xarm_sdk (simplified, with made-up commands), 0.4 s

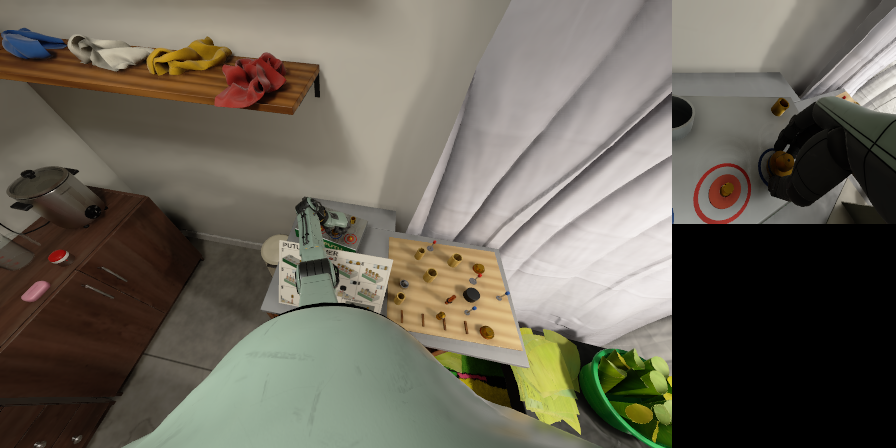R 723 -29 876, 1 -1 -100, 24 -97 1, 34, tips 17 29 149, 31 82 150, 7 81 150, -13 52 67. Base. Camera 104 30 1767, 60 -6 -80, -7 -100 2
arm.set_servo_cartesian([723.4, -28.7, 876.3, 179.6, -0.2, 14.2])
arm.set_gripper_position(250)
arm.move_thumb(16.9, 28.5, 148.5)
arm.move_index(31.2, 81.7, 149.9)
arm.move_middle(7.2, 81.2, 149.9)
arm.move_ring(-13.4, 51.6, 67.3)
base.move(0.0, 0.0, 0.0)

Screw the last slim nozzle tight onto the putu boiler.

arm.set_servo_cartesian([723.7, -27.9, 876.7, 179.7, -0.2, 38.0])
arm.set_gripper_position(341)
arm.move_thumb(18.0, 22.4, 148.5)
arm.move_index(31.2, 87.9, 149.9)
arm.move_middle(8.0, 89.2, 150.0)
arm.move_ring(-13.4, 49.6, 73.3)
